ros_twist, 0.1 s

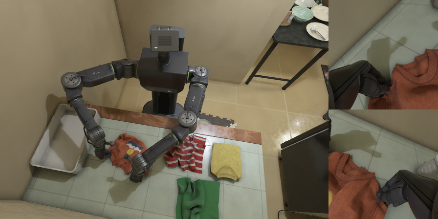R 532 -244 883, -27 31 -91, 85 -37 -38, 0, tips 10 37 105, 17 40 105, 2 40 106, -10 38 102, -23 40 92. L 611 -78 881, -39 -4 -92, -90 23 37, 0, tips 12 -34 105, 17 -43 106, 2 -39 106, -11 -38 103, -24 -40 92. Base. Camera 747 70 1909, -46 -4 -89, -12 99 2

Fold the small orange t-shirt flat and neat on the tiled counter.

right_twist: {linear: {x: 0.002, y: -0.001, z: 0.059}, angular: {x: -0.02, y: -0.11, z: 0.09}}
right_gripper: {position: 0.000}
right_thumb: {thumb_x: 0.000, thumb_y: 0.000, thumb_z: 0.000}
right_index: {index_x: 0.000, index_y: 0.000, index_z: 0.000}
right_middle: {middle_x: 0.000, middle_y: 0.000, middle_z: 0.000}
right_ring: {ring_x: 0.000, ring_y: 0.000, ring_z: 0.000}
right_little: {little_x: 0.000, little_y: 0.000, little_z: 0.000}
left_twist: {linear: {x: -0.018, y: 0.011, z: 0.059}, angular: {x: -0.06, y: -0.03, z: 0.00}}
left_gripper: {position: 0.000}
left_thumb: {thumb_x: 0.000, thumb_y: 0.000, thumb_z: 0.000}
left_index: {index_x: 0.000, index_y: 0.000, index_z: 0.000}
left_middle: {middle_x: 0.000, middle_y: 0.000, middle_z: 0.000}
left_ring: {ring_x: 0.000, ring_y: 0.000, ring_z: 0.000}
left_little: {little_x: 0.000, little_y: 0.000, little_z: 0.000}
cmd_vel: {linear: {x: 0.000, y: 0.000}, angular: {z: 0.00}}
